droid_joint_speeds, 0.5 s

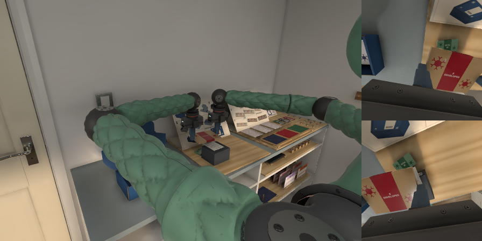R joints 87 41 -85 92 88 -92 49, 861 -210 150, 0 2 -100, 3 -100 -2, 0. L joints 94 20 -95 84 94 -85 66, 857 -46 150, 1 -2 -100, 3 -100 2, 0. Torso joints 660. Base. Camera 4 413 604, 85 -39 -34, -42 -91 -1

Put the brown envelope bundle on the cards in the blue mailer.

[-0.02, -0.27, 0.03, 0.06, -0.02, -0.03, 0.21, 1.00, 0.03, 0.42, -0.02, 0.38, -0.01, 0.00, 0.07, 0.98, -0.009, 0.000, 0.000, 0.000]
